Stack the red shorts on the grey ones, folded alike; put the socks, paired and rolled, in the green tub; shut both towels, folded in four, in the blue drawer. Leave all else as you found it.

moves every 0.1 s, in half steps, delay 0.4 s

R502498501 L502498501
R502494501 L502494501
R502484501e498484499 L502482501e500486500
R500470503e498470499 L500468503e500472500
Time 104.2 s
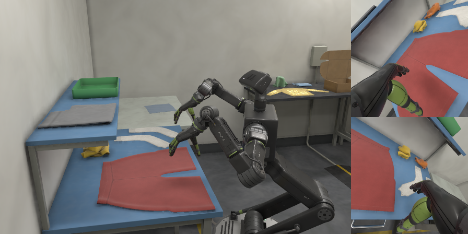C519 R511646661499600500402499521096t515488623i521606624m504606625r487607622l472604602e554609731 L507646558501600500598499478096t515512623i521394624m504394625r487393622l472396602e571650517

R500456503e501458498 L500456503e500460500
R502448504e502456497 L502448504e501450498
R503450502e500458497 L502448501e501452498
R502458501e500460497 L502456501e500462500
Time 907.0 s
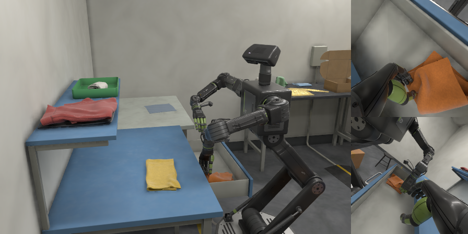C519 R538672700505594466514466407056t515511624i521583625m504583625r487583621l472586609e584609781 L544711631500582442509443419022t514472624i521434625m504434625r487434622l473432609e546625571

L503500490526506504500m500499500
L503500490526506504500t500502500i500499500m500498500r500498500l500498500
L503500490525508503500m500499500
L500500490524508505500i500499500
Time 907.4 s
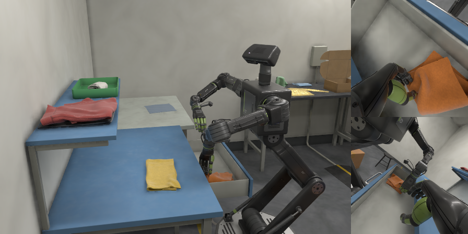C519 R538673700505594466514466407056t515511624i521583625m504583625r487583621l472586609e584609781 L544711631498585447508447415024t515472624i521433625m504433625r487433622l473432609e547625569

L499502492524506505500
L502502494525504503500
L502504494525504503500
L500504493525506503500
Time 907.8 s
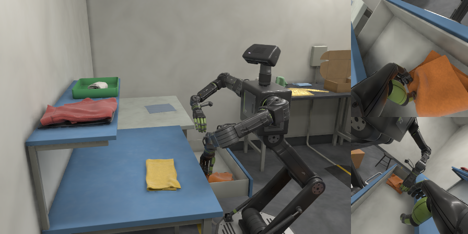C519 R538672700505594466514466407056t515511624i521583625m504583625r487583621l472586609e584609781 L544712630493593465504465406027t515474624i521432626m504432625r487431622l473430609e552626557

L501504491525506503500e525496469
L502504494523504502500
L501502496514502501500
L502500497
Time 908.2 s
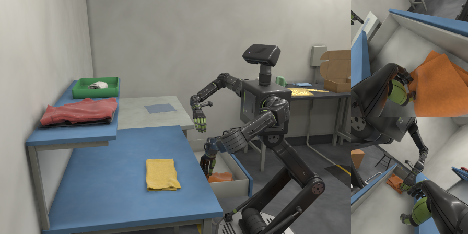C519 R538672700505594466514466407056t515511624i521583625m504583625r487583621l472586609e584609781 L544712630490598481502481402028t515474624i521432626m504432625r487431622l473430609e559628548

hold
hold
L502498501i500501500m500501500r500504500l500504500
L503500502t500494499i500504499m500502499r500506500l500506500
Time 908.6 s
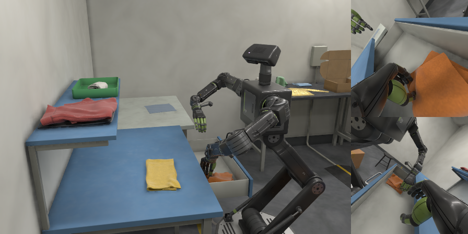C519 R538672700505594466514466407056t515511624i521583625m504583625r487583621l472586609e584609781 L544714629488599497499496400028t515475624i521432626m504432625r487431622l473430609e563628543

L503500502t501488498i500507499m500504499
L503498502t501485496i500508498m500504499r500504499
L503498502t501488497i500507498m500504499l500502500
Lt501492498i500505499m500504500r500503500l500503500
L503498502m500503499
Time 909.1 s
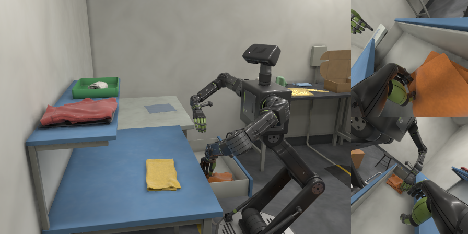C519 R538672700505594466514466407056t515511624i521583625m504583625r487583621l472586609e584609781 L544713629488599497499496400027t515474624i521432626m504432625r487433622l473431609e563628543

L503498502t500495499i500505499m500503500r500503500l500503500
L503498502t500495499r500503500l500503500
L503498502i499506499m500503500
L503498502t500494498r500502500l500502500
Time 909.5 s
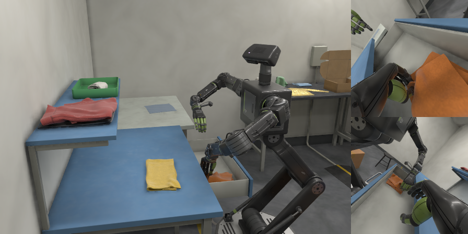C519 R538672700505594466514466407056t515511624i521583625m504583625r487583621l472586609e584609781 L544714630488599496499496400007t516461621i521440624m504437624r487438621l473436609e563629543

L500498503t500494498i499507498m500503499r500502500l500502500
L500498503t500493498i500507498r500502500l500502500
L502498501r500502500
Lm500502500
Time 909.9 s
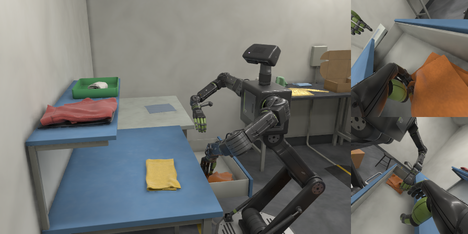C519 R538672700505594466514466407056t515511624i521583625m504583625r487583621l472586609e584609781 L544714631488599496499496400005t516460622i521440624m504440624r487441622l473440609e563629544

L503498500t500492498i500508498r500501500l500501500
Lm500503500
Lt500492497r500501500l500501500
Lt500491497i499509497m500504499r500502500l500502500
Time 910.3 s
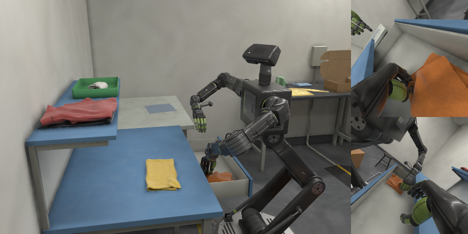C519 R538672700505594466514466407056t515511624i521583625m504583625r487583621l472586609e584609781 L544714632488599496499496400004t516460622i521441625m504441624r487444622l472442609e562629544

hold
Lt500490497
Li500510497r500501500
L501496498m501503499l500501500
L500488500r500501500
L500480503502500501500t500492497i499509497
L499480504t499494498i499508498r500501500l500501500
L497484508504500501500t499496498i500507498m500502499
L496486512507498500500t499497499
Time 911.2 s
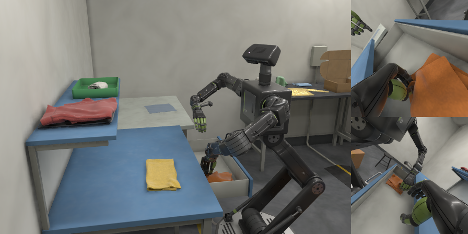C519 R538672700505594466514466407056t515511624i521583625m504583625r487583621l472586609e584609781 L544713632488599496499496400002t516459623i521441626m504443625r487447622l472445609e563629544

L495488514510498500500t499498499i500506498
L496492516510498500500t499498500i499505499m500501500
L494494518510498500500
L494496518512498501500
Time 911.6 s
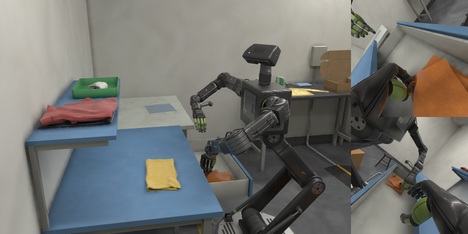C519 R538672700505594466514466407056t515511624i521583625m504583625r487583621l472586609e584609781 L544710633488599498499498400003t516460623i521441626m504443625r487448622l472446609e562628544

L496498516512498501500r500501500
L498500516512498501500t499498500l500501500
L498502516510498500500i500504499
Lt499499500
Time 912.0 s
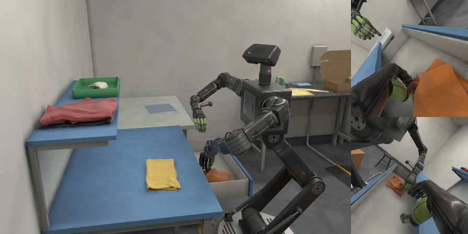C519 R538672700505594466514466407056t515511624i521583625m504583625r487583621l472586609e584609781 L542708637488599505501505400004t516462624i521442626m504443625r487448622l472446609e562629545

L500498503502500501500r500501500
L501498498502500501500l500501500
hold
Li500503499m500501500
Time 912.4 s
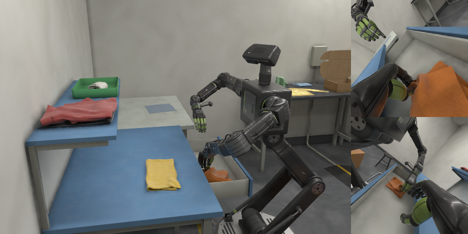C519 R538672700505594466514466407056t515511624i521583625m504583625r487583621l472586609e584609781 L541708642488598513502513401004t515462624i521442626m504444625r487449622l472447609e562631546

Lt500499500
hold
L503486500504500501500
L504474498510498500500m500501500
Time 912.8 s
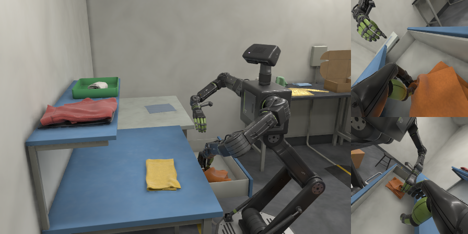C519 R538672700505594466514466407056t515511624i521583625m504583625r487583621l472586609e584609781 L541708642488598514502514401004t515463624i521443626m504444625r487450622l472448609e562632545

L504470498512498501500
L504470498512498501500
L503470500514498501500t500498499r500501500
L503472500514498501500
L503472502513498502500
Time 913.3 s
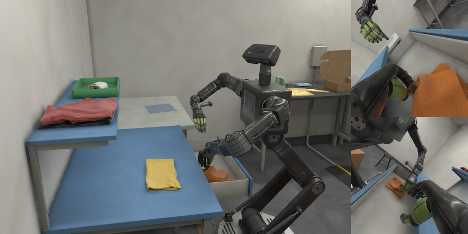C519 R538673700505594466514466407056t515511624i521583625m504583625r487583621l472586609e584609781 L541706642488598517503518402005t515463625i521443626m504444625r487450622l472448609e563630544

L502470504513498502500
L501470506513498499500
L501474506513498499500e507498493
L502484504
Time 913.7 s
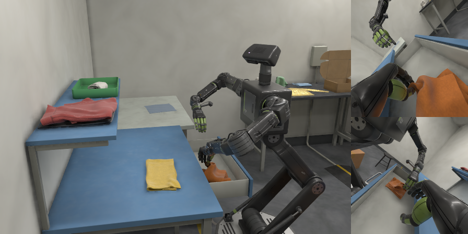C519 R538672700505594466514466407056t515511624i521583625m504583625r487583621l472586609e584609781 L541700643487596526504527404005t515463624i521443626m504444626r487451622l472448609e565628541

hold
hold
hold
hold
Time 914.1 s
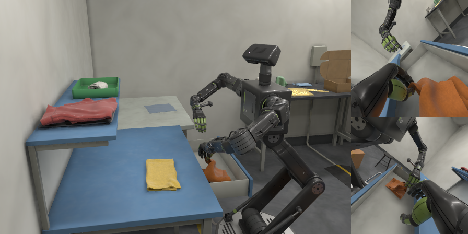C519 R538672700505594466514466407056t515511624i521583625m504583625r487583621l472586609e584609781 L541694644486593535506536407004t515463624i521443626m504444626r487451622l472448609e566626539

hold
L504498498
hold
L503498500
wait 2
L500498500502500501500
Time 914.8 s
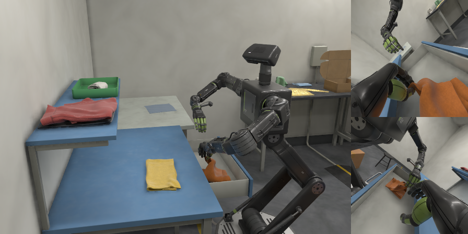C519 R538672700505594466514466407056t515511624i521583625m504583625r487583621l472586609e584609781 L542693645486592536506537407004t515463624i521443626m504444626r487451622l472448609e567626539

L496500509500498503500
L492502519499496504500
L489504522501496506500
L489506519501494506500
